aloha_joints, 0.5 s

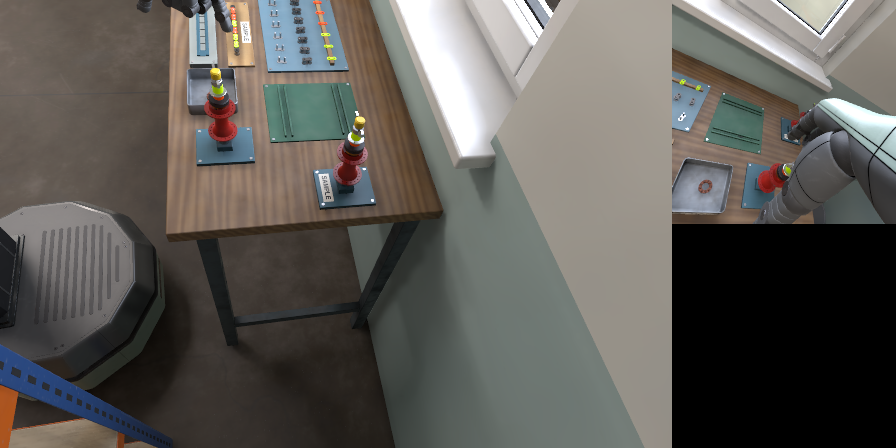R joints -9 1 134 -21 -103 25, 509 14 1019, 0 -1 -100, 90 -44 1, 82, tips 20 -13 147, 20 124 149, 8 52 89, -13 49 80. Torso joints 724. Base. Camera 529 -666 1467, 23 48 -85, 96 -24 13
[-0.166, 0.019, 2.342, -0.373, -1.792, 0.431, 0.71, 0.020, -0.013, 0.147, 0.020, 0.124, 0.149, 0.008, 0.052, 0.089, -0.013, 0.049, 0.080, 0.724, 0.000, 0.000, 0.000]

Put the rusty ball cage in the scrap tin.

[-0.131, 0.038, 2.375, -0.333, -1.834, 0.366, 0.71, 0.020, -0.013, 0.148, 0.020, 0.125, 0.149, 0.008, 0.052, 0.089, -0.013, 0.049, 0.080, 0.724, 0.000, 0.000, 0.000]
